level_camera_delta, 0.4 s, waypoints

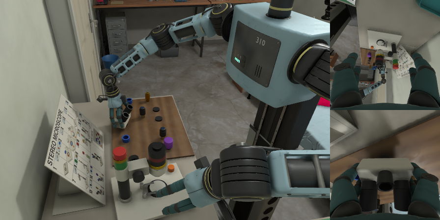R -202 741 953, 20 98 -4, 19 0 98, 99, tips 19 -57 132, 19 58 132, -19 57 132, -19 -56 131. L 62 464 339, -25 84 49, -89 0 -46, 112, tips 19 66 131, 19 -66 131, -19 -66 131, -19 66 131. Base. Camera 811, 1 59 81, 100 -1 0

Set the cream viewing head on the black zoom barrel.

R537378424499484500486t500533501i500447496m500448495r500553494 L501500500500500500500 B500500500
